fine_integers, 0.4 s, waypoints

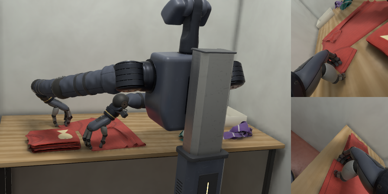R 298 267 16, 0 3 -100, 1 100 3, 31, tips 14 23 124, 21 69 125, 4 69 125, -13 68 122, -28 71 109. L 612 353 16, 0 -2 -100, 1 100 -2, 32, tips 15 -23 125, 21 -70 126, 4 -70 125, -13 -71 121, -28 -73 109. Base. Camera -1074 692 610, 88 -41 -24, -41 -91 7
29827,26726,1630,198,31397,491,3063,1441,2347,12398,2082,6870,12529,379,6950,12503,-1268,6840,12211,-2783,7084,10904,61172,35343,1582,220,31376,-298,3218,1463,-2291,12502,2102,-6991,12566,401,-7026,12524,-1264,-7111,12135,-2797,-7281,10920,0,0,0

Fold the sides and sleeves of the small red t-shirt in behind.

29812,26123,1396,212,31410,515,1936,1467,2809,12389,2081,6125,12533,380,6229,12505,-1267,6099,12187,-2791,6333,10907,61127,34388,1426,228,31397,-290,1748,1463,-2991,12401,2104,-6074,12540,404,-6364,12507,-1263,-6360,12135,-2704,-6534,10922,6,0,-1
